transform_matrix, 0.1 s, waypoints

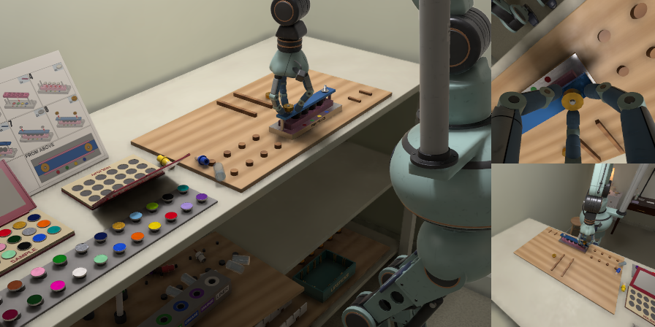R 358 63 87, 0 0 -100, 91 41 0, 33, tips 0 -24 147, 22 12 147, -21 12 147. Base. Camera -527 1275 779, 56 -66 -50, -77 -64 -1
matrix: -0.409 0.913 0.003 0.358 0.913 0.409 0.003 0.063 0.002 0.004 -1.000 0.087; gripper: 0.033; thumb: 0.000 -0.024 0.147; index: 0.022 0.012 0.147; middle: -0.021 0.012 0.147
base: 0.000 0.000 0.000

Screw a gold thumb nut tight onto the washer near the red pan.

matrix: -0.439 0.899 -0.001 0.358 0.899 0.439 -0.001 0.063 -0.001 -0.001 -1.000 0.088; gripper: 0.010; thumb: 0.000 -0.018 0.147; index: 0.014 0.008 0.147; middle: -0.015 0.008 0.147
base: 0.000 0.000 0.001
